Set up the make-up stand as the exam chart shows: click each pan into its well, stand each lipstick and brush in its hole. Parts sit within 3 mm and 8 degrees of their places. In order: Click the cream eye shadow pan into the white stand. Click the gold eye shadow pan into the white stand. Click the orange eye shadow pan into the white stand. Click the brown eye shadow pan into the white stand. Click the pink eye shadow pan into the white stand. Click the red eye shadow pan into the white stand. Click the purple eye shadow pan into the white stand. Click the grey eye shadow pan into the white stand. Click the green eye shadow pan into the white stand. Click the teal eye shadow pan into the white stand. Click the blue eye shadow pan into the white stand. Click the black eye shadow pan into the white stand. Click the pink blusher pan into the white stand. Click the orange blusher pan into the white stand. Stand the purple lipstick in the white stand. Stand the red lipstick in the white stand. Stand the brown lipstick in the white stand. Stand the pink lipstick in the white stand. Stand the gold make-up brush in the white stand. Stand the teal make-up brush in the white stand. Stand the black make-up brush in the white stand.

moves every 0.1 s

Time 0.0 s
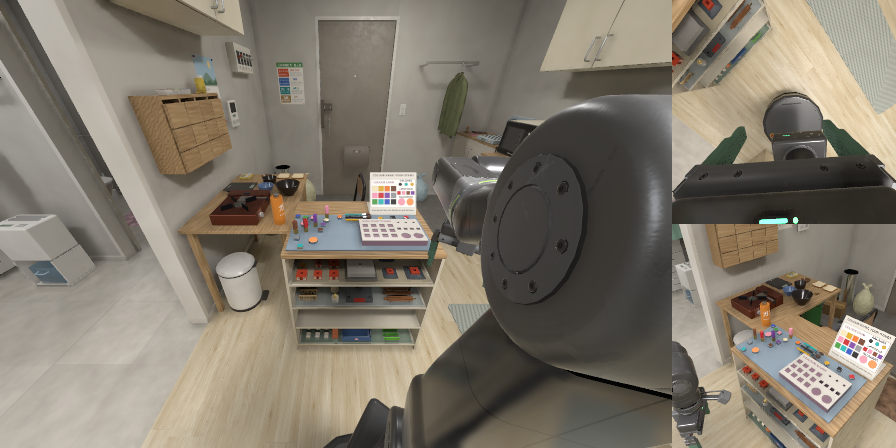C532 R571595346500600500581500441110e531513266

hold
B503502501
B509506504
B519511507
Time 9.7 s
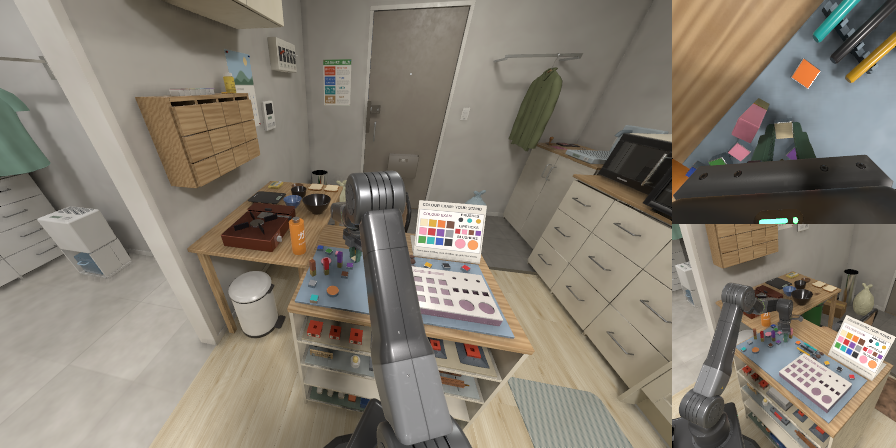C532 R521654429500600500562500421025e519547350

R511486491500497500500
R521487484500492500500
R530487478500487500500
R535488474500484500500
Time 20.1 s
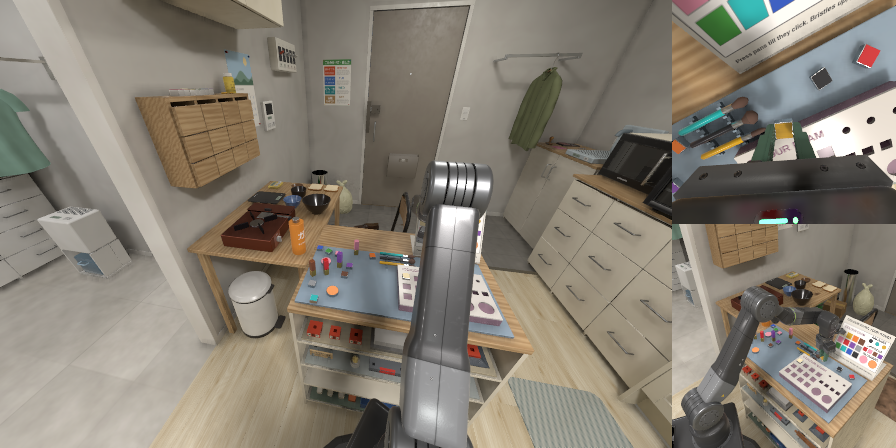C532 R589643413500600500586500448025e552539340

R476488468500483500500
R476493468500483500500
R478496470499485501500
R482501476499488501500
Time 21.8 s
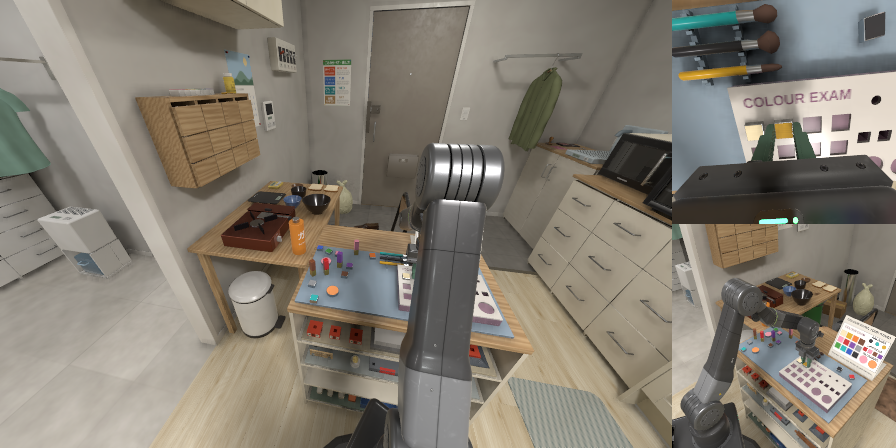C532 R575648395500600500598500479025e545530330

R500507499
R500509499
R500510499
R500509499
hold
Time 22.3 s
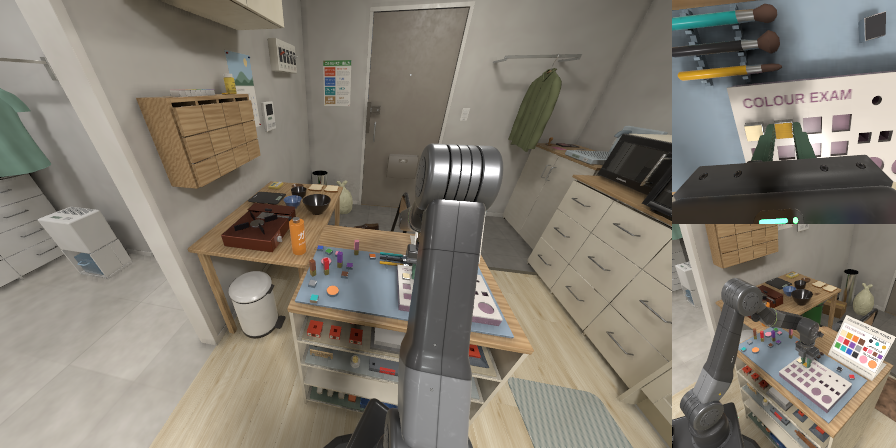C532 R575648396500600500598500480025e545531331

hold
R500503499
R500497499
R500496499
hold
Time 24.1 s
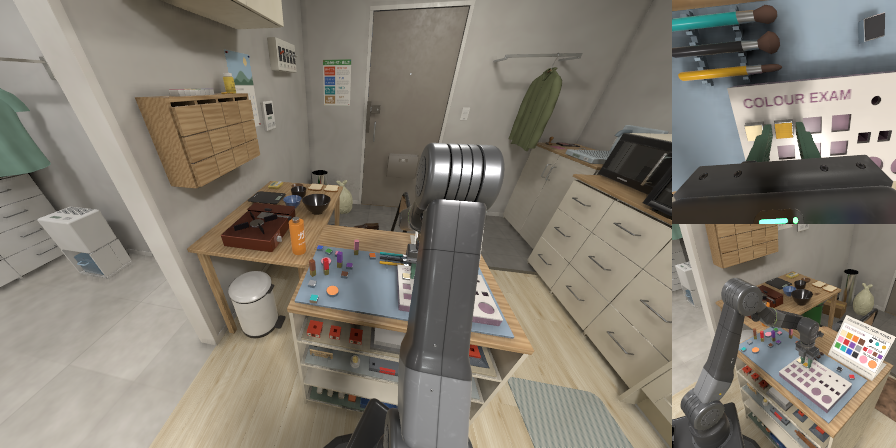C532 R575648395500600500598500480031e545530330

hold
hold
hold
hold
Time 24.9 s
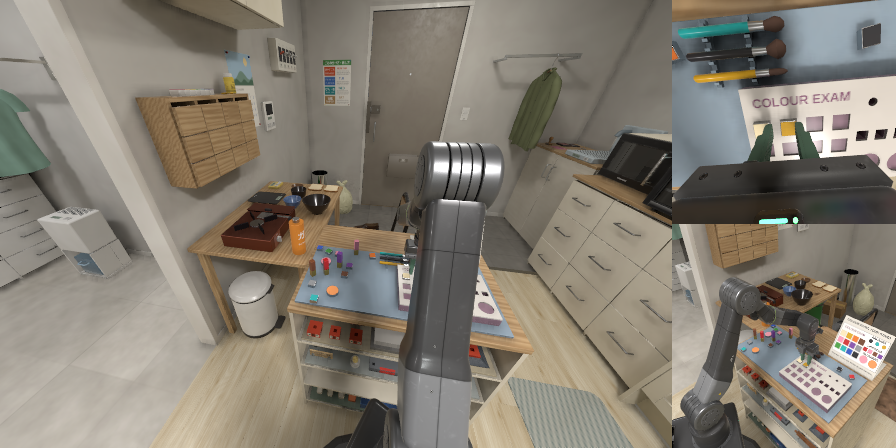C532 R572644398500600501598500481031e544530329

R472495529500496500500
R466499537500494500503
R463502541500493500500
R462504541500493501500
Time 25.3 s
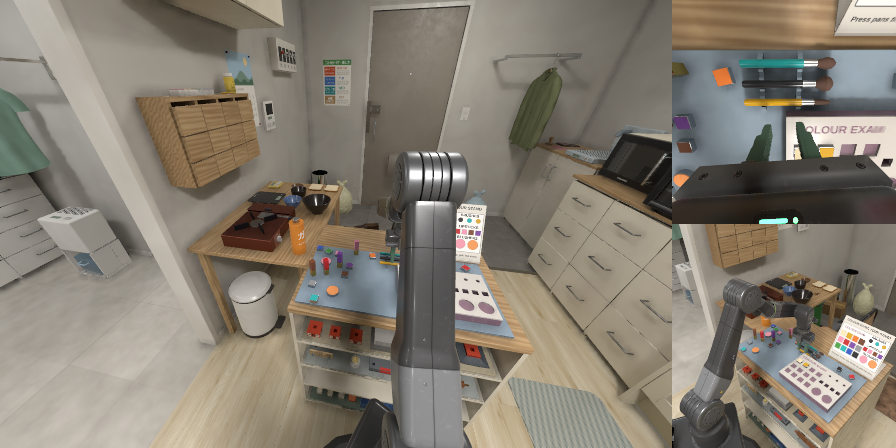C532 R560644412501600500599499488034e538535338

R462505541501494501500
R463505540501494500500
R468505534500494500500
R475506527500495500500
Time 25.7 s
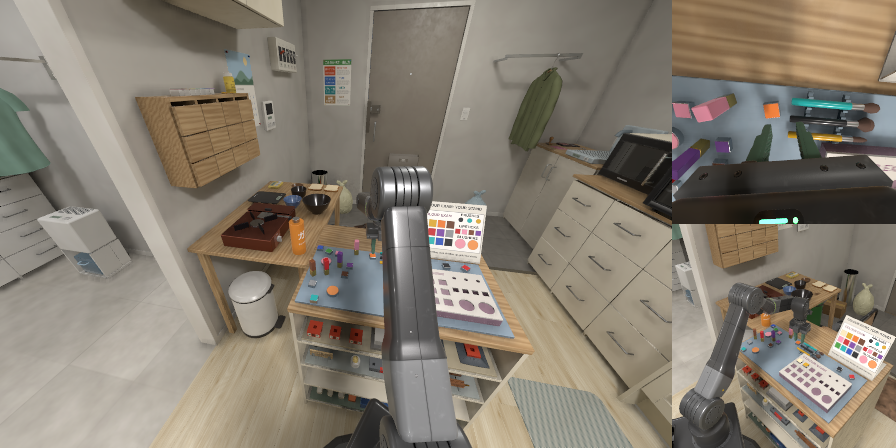C532 R543647431500600499600500498034e531544348

R484507517
R492507508
R498504502
hold
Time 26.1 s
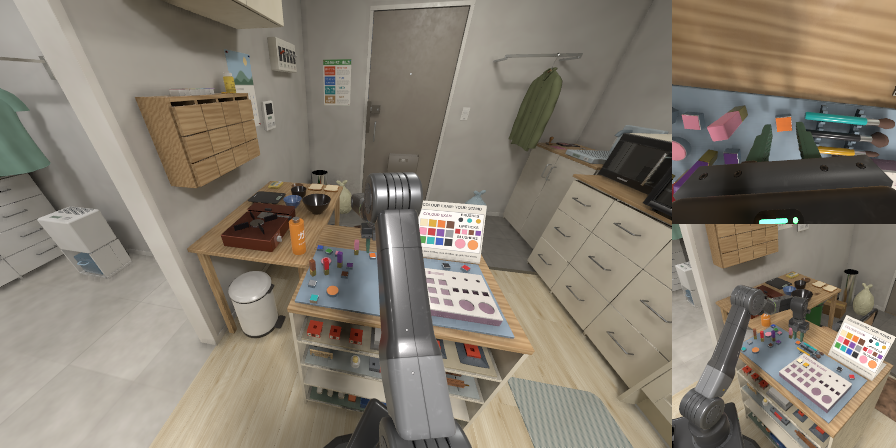C532 R540649434500600500600500500034e529549353

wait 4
R501499498
hold
hold
hold
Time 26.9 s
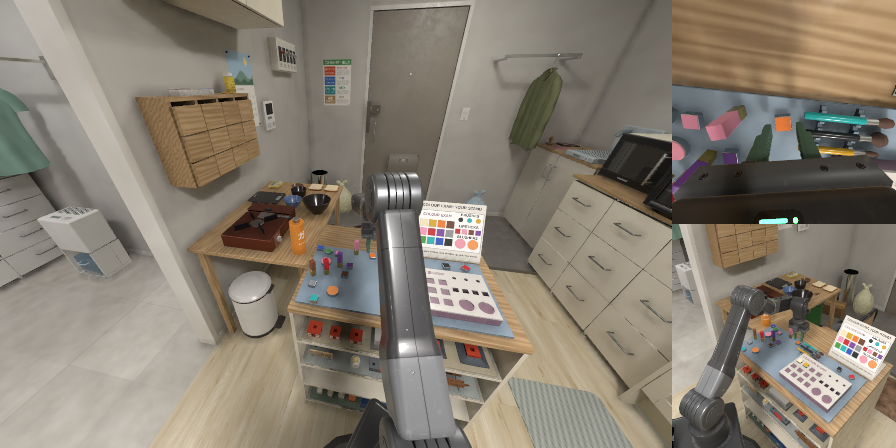C532 R541649434500600500600500500034e529549352

R499504499
R499509499
R499510498
R500509498
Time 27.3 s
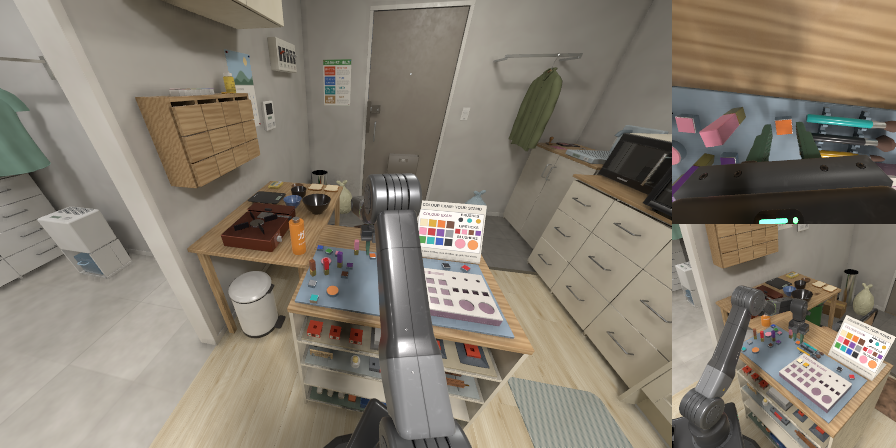C532 R540653434500600500600500500034e529550353

R500506499
R501504499
hold
hold
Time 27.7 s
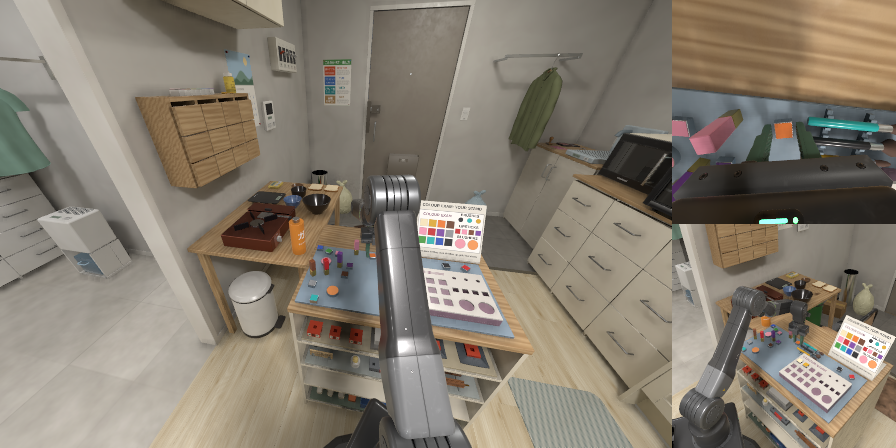C532 R540655434500600500600500500034e529551354

R500499499501500501466
hold
R500499499500500500500
hold
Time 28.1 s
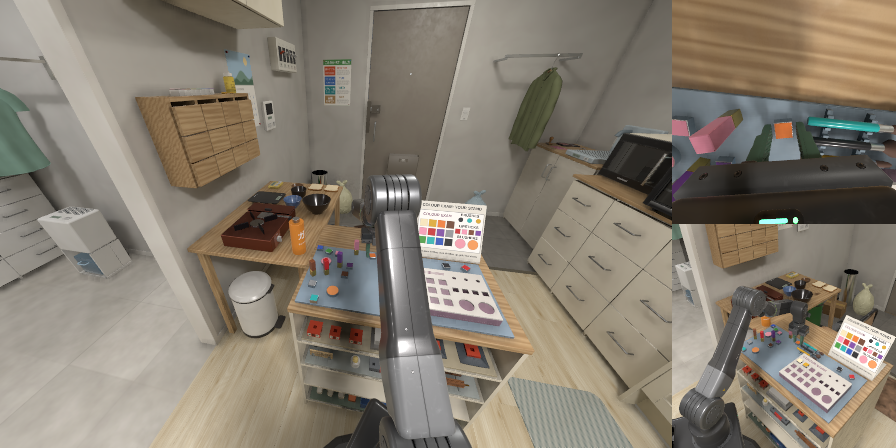C532 R540655434500600500600500500030e529550354

hold
hold
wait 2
R500494499
R501487498
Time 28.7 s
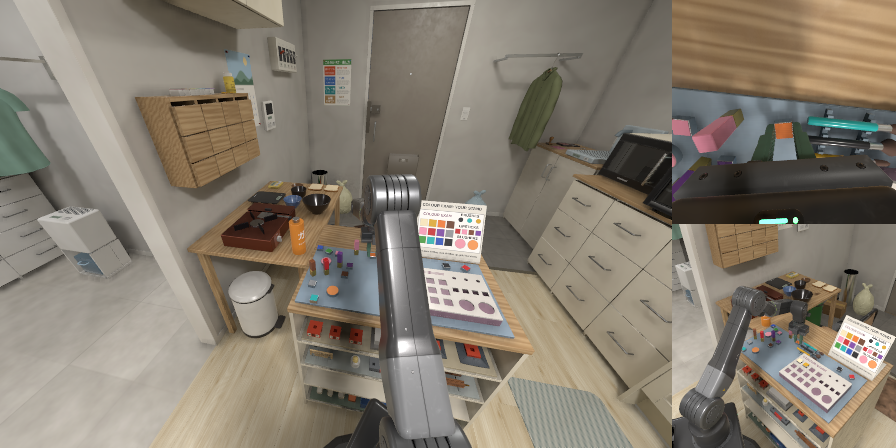C532 R540654434500600500600500500025e529550354

R503476496
R507469493500501500500
R515467486500503500500
R524470478500504500500
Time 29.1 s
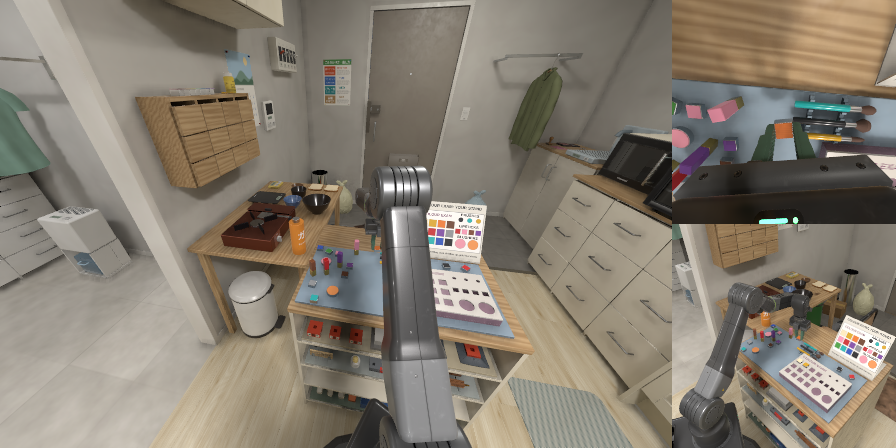C532 R545641430500600500600500497025e531544348

R532478470500505500500
R536488466500505500500
R538496465500505500500
R538501465500505500500
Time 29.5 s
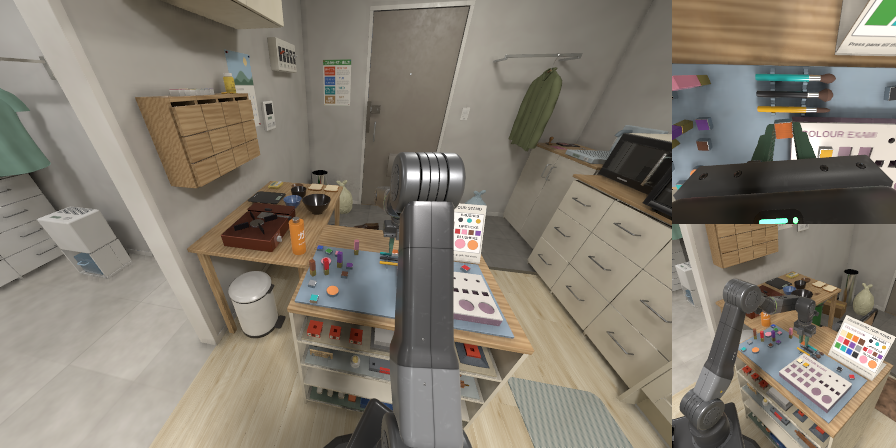C532 R558637418499600501600501490025e537535338

R538504464499505500500
R539505465499505499500
R538506465500504499500
R536506466500504500500
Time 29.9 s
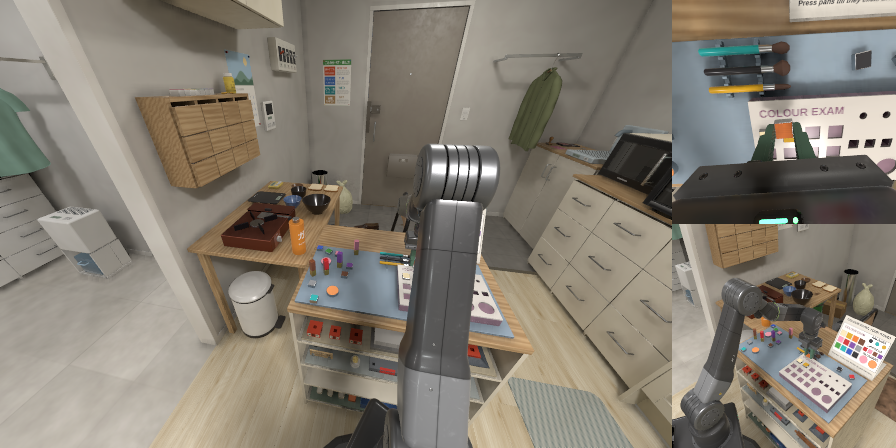C532 R576640401500600500599500483025e544531331

R531506471500504500500
R525506477
R515507485
R506507493
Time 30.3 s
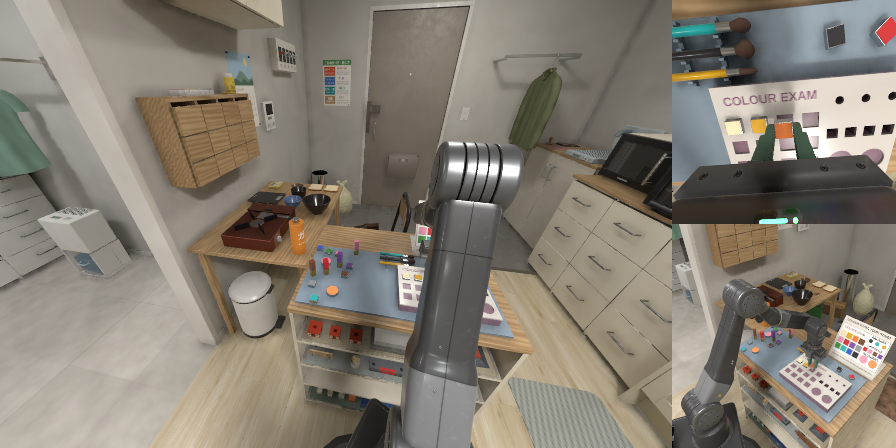C532 R585643393500600500598500480025e549529327

R502505498
hold
R500499499500501500500
hold
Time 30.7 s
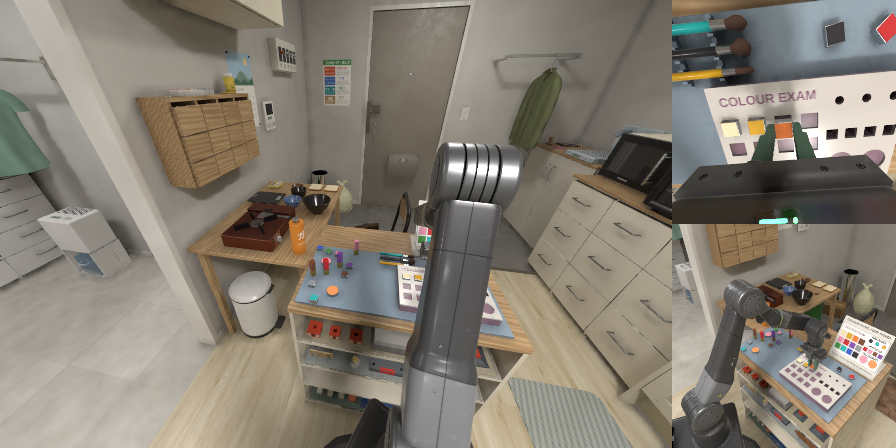C532 R585644393500600500598500479025e550530328

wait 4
R499500500
hold
hold
hold
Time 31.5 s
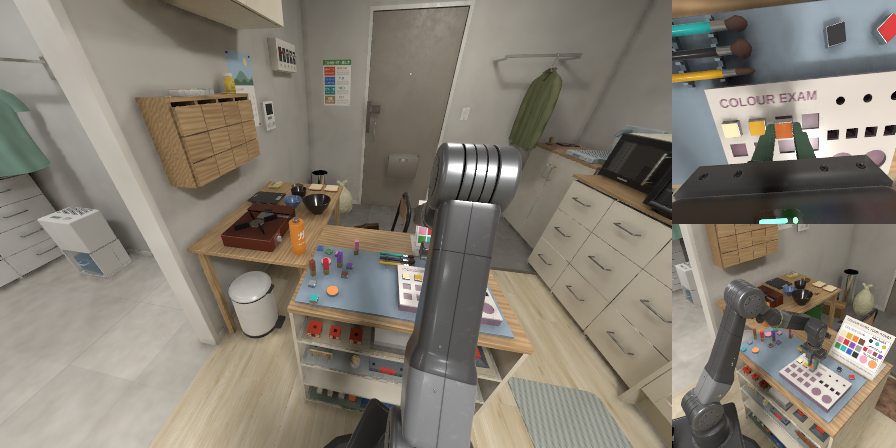C532 R585644393500600500598500479025e549530328

R500502499
R500506498500499500500
R500508498
R500507499
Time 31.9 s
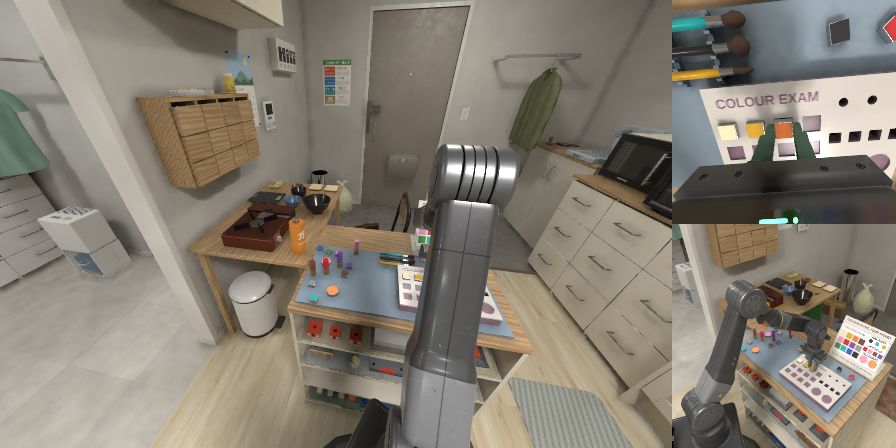C532 R585647393500600500598500480025e550531329

R500507499
R500507499
R500507499
R500510499
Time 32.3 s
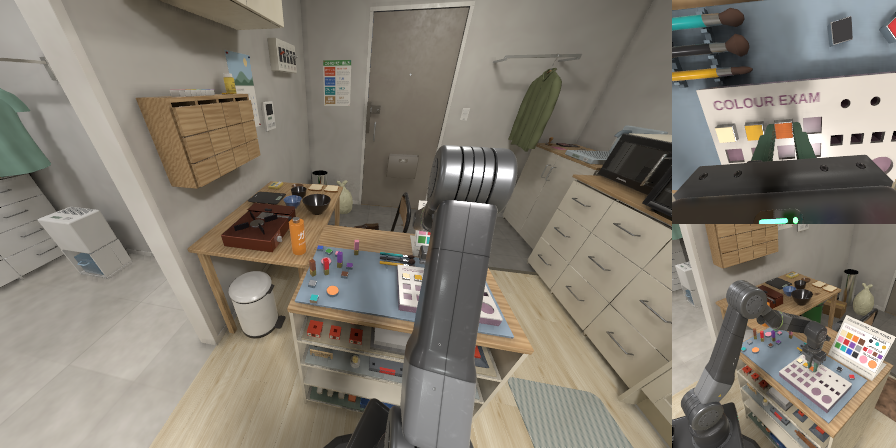C532 R585648393500600500598500480025e550531331

hold
hold
R500503499
R500497499
R500496499
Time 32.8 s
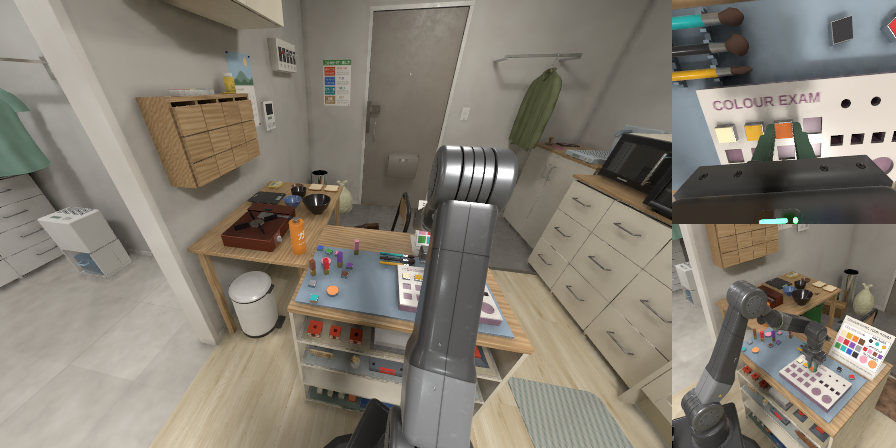C532 R585648393500600500598500480025e550531330

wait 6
R500497499
hold
hold
R500498499500500500510
R500498499500500500506
hold
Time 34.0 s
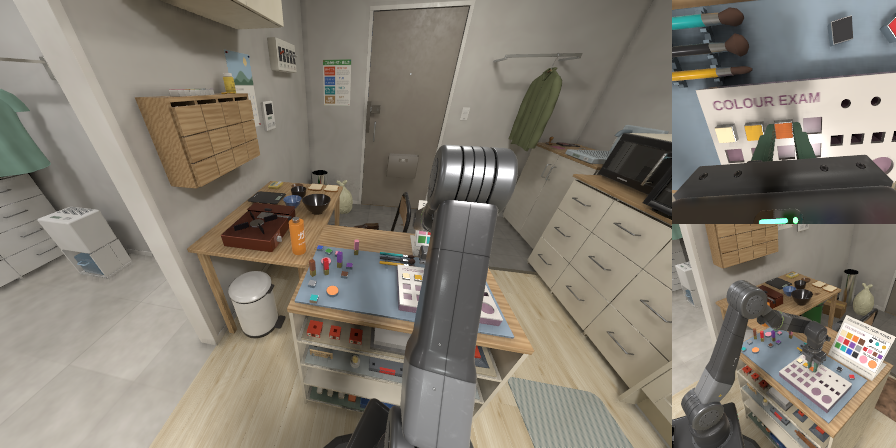C532 R585648393500600500598500480025e550531330

hold
hold
hold
hold
hold
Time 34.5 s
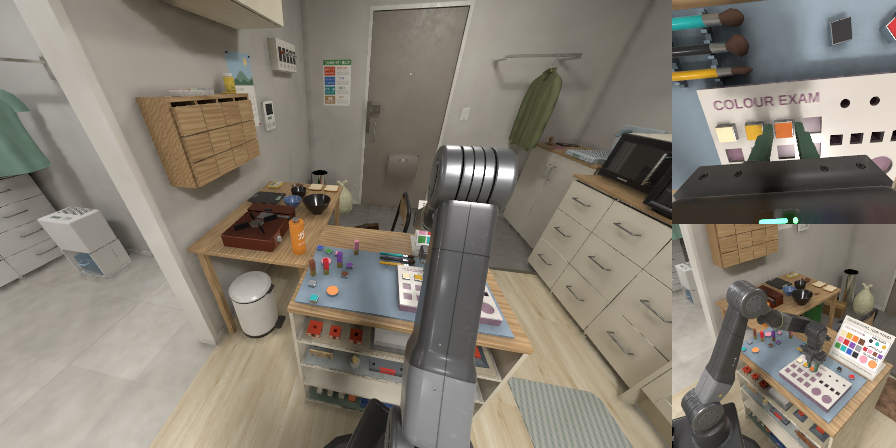C532 R585648393500600500598500480031e550531330

R499493499
R496488499
R486487501
R473491504
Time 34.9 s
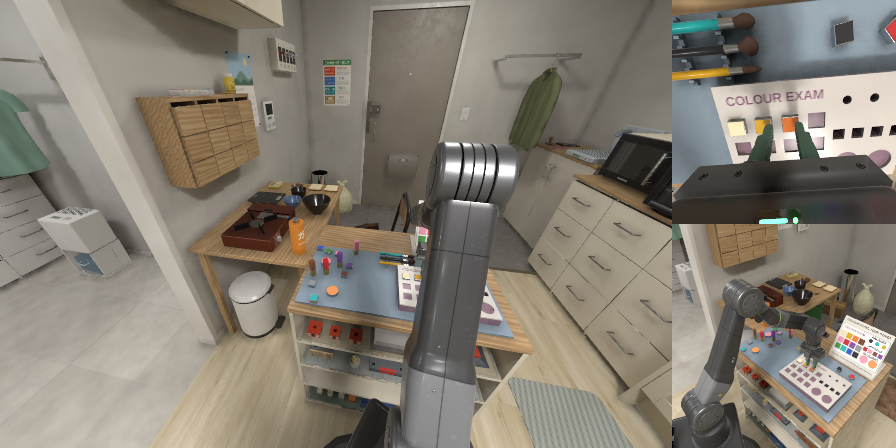C532 R581644394500600500598500480031e548530328

R459495507
R450497508500501500511
R445499509
R444501509
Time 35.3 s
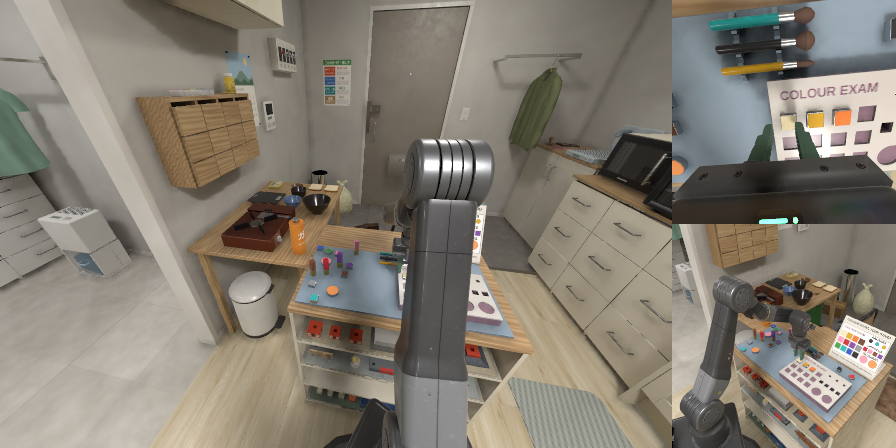C532 R560643398500600500598500479039e539528328

R445503509
R445503509
R445503509501501500500
R445503509
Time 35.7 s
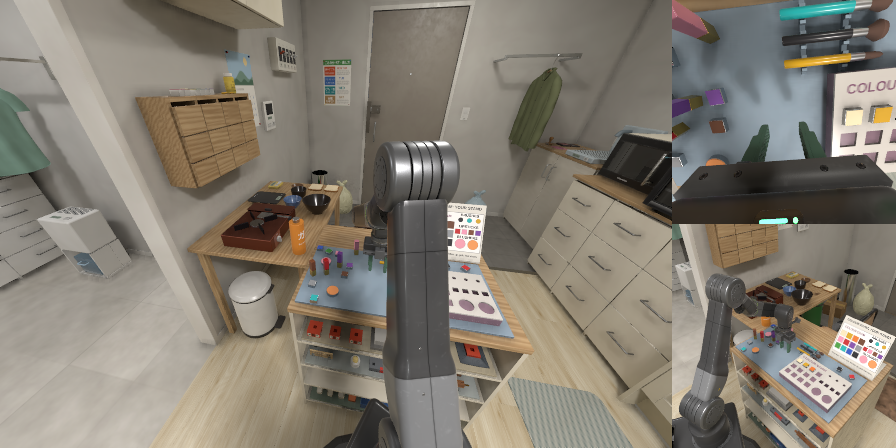C532 R536645402501600500598499478042e529529329

R445503509500501501500
R446504509
R453504507
R462505505
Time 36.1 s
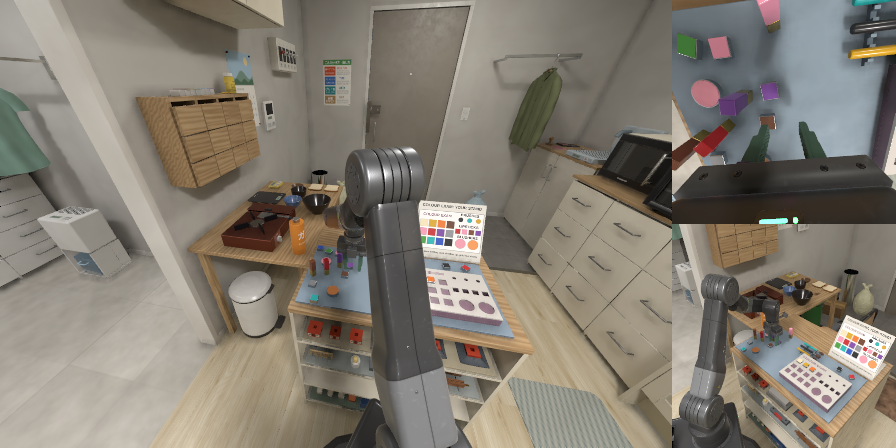C532 R515647406500600500597500478042e519532332

R476506503
R489507502
R497505500
hold
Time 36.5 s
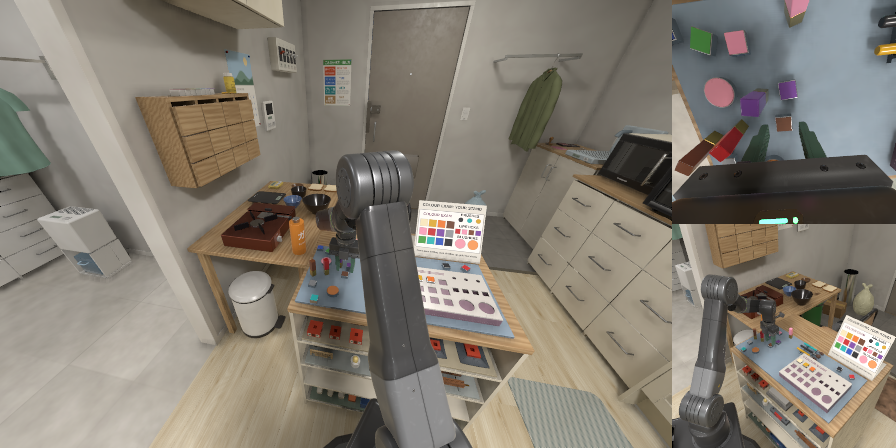C532 R510649407500600500597500478042e515534334

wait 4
R501499499
hold
hold
hold
R500504499
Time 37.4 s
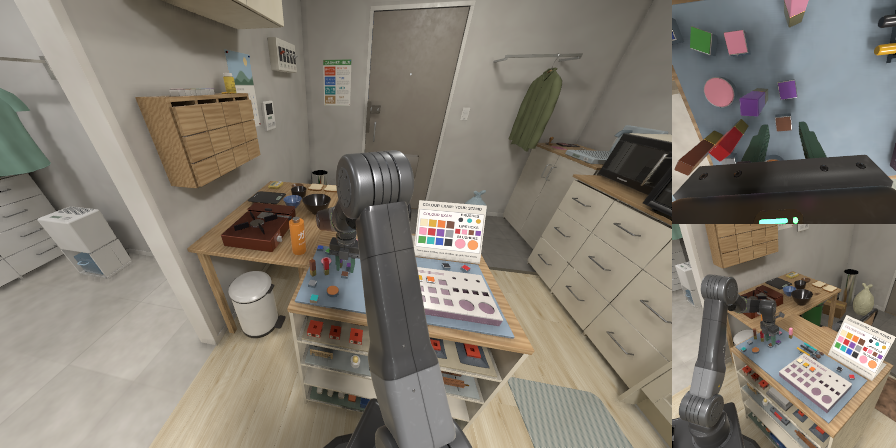C532 R510650407500600500598500478042e515534334

R500509499
R500511499
R500509499
R500506499
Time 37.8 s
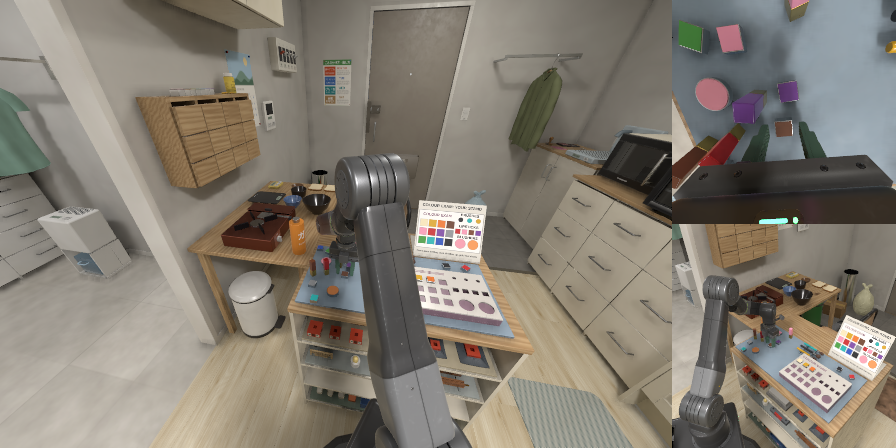C532 R510654407500600500598500478042e514536336

R500504499
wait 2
R500499499500500500460
R500499499500500500460
R500499499500500500460
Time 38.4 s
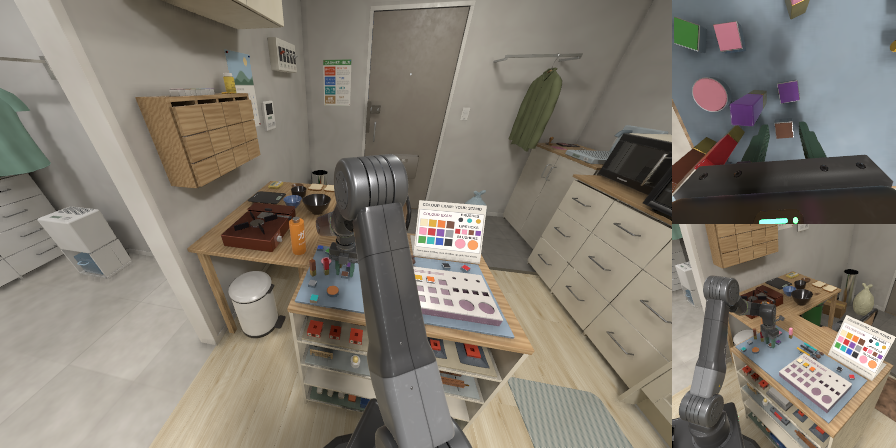C532 R510655407500600500598500478042e514536337

hold
hold
R501499499501500500475
hold
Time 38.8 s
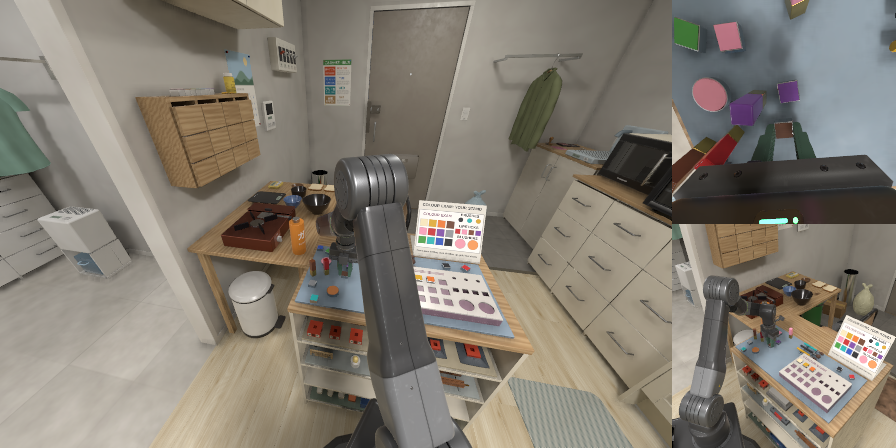C532 R510655407500600500598500478025e514536336

R500499499500500500500
hold
hold
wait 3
R502494499
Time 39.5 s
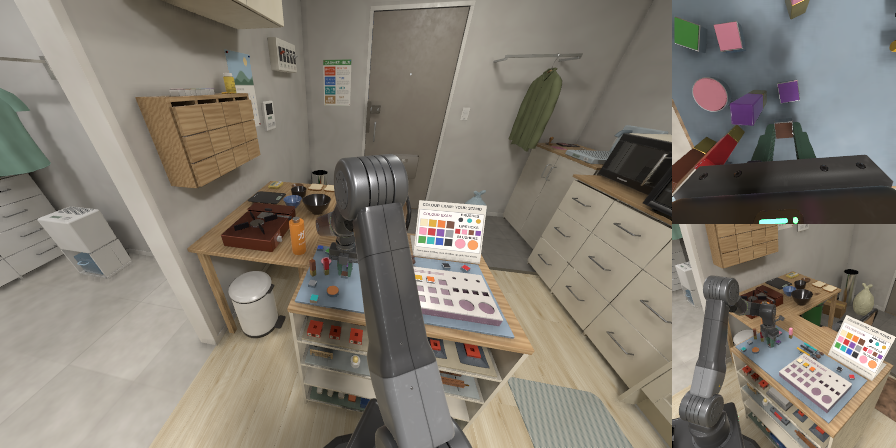C532 R510655407500600500598500478025e514536336

R505488498
R517485496
R531486494
R544486492
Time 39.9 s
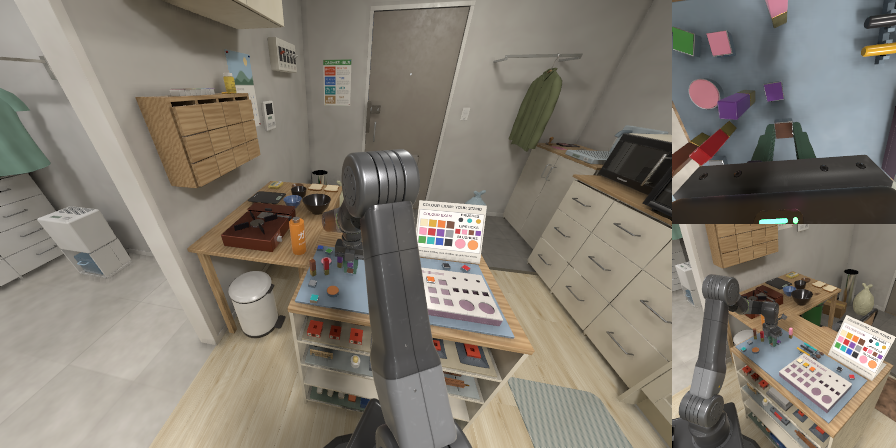C532 R517650406500600500598500478025e518533333

R551487490
R554487489
R555488489500499499500
R555489489
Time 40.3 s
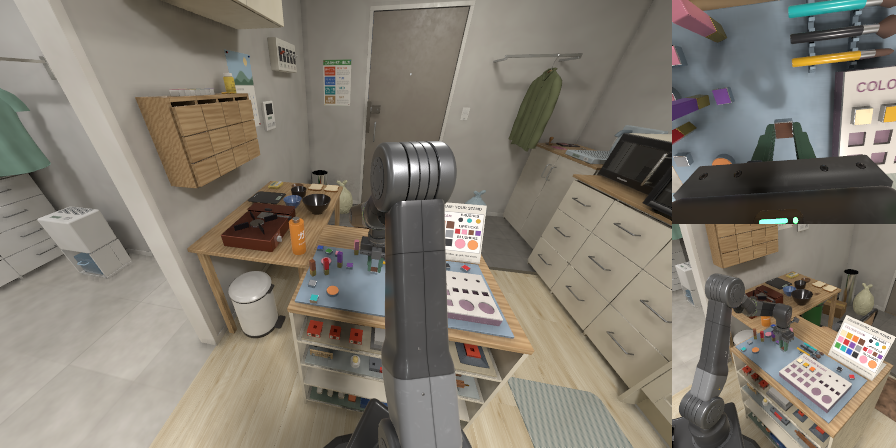C532 R539644402500600500598500478025e529529329

R555489489
R555489489
R555489489
R555490489
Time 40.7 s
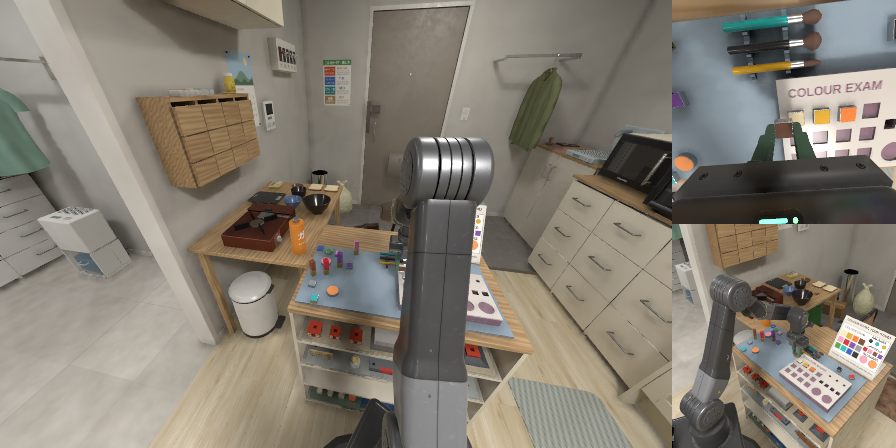C532 R563640397500600500598500479025e539527326

R555491489
R555494489500499500500
R554498489
R545505491
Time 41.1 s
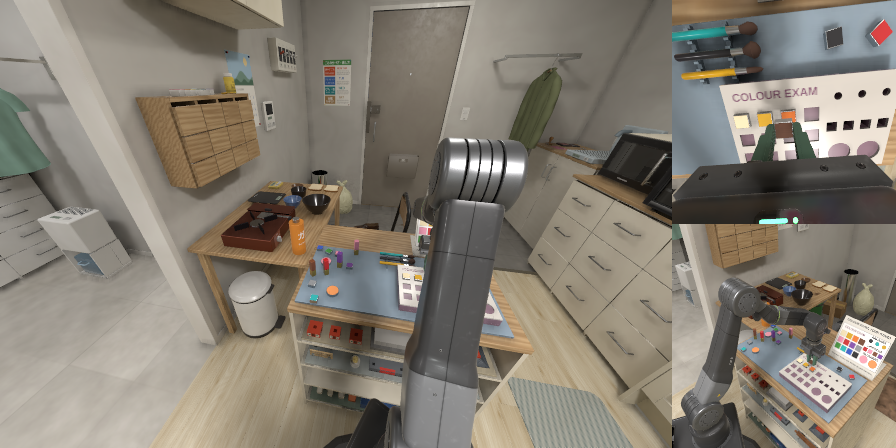C532 R586638393499600500598501480025e549528325

R534512493
R519514496
R507512498
R500507499
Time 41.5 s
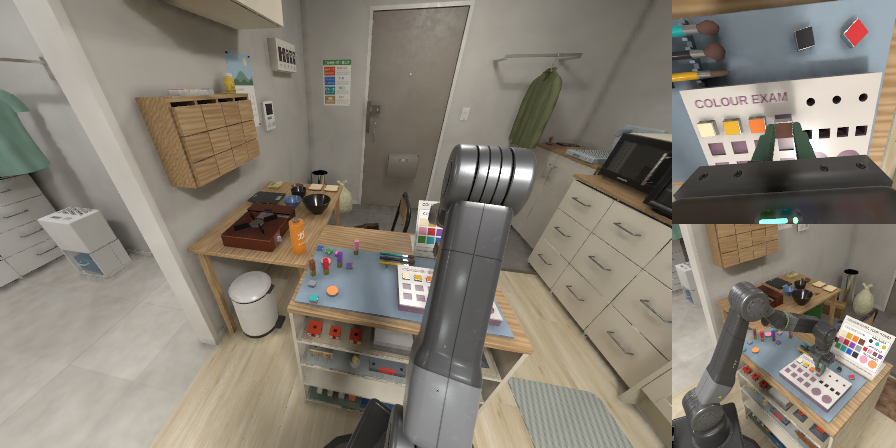C532 R596643391499600500598501480025e554531328

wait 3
R500499499
hold
R500503499
R500506499
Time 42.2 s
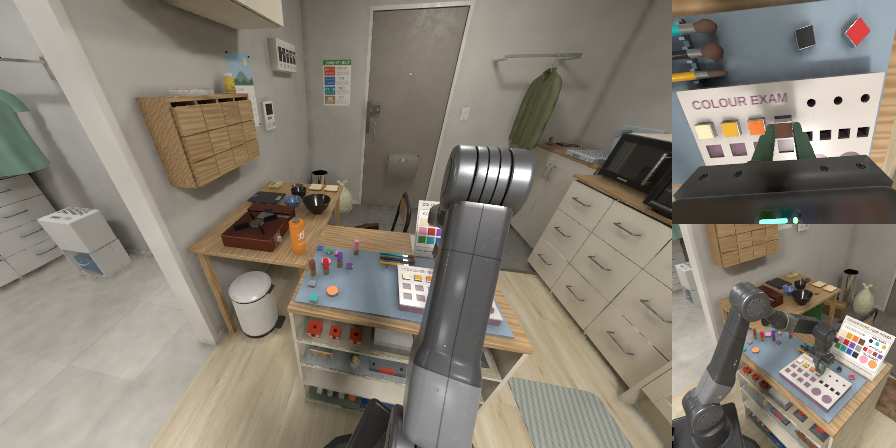C532 R596644391500600500598500480025e555531328

R499508499
R499508499
R500508499
R500507499
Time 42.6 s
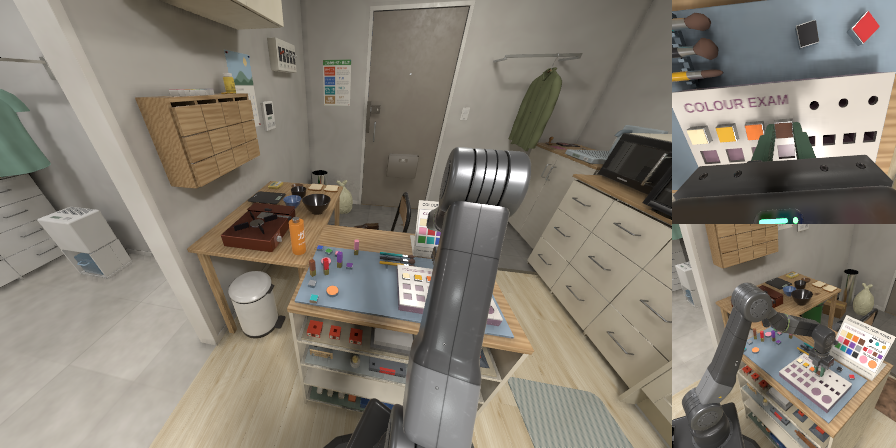C532 R596648391500600500598500480025e555532330

R500508499
R500510499
hold
hold
